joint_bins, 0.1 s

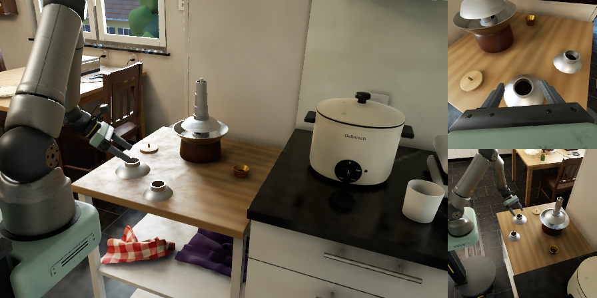R joints -16 39 20 125 101 -65 -19, 461 79 892, 38 -66 -64, -87 -50 0, 78. Torso joints 533. Base. Camera -418 -610 1411, 85 32 -42, 37 -93 4

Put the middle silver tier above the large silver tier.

128 129 127 128 127 128 129 180 128 128 128 128
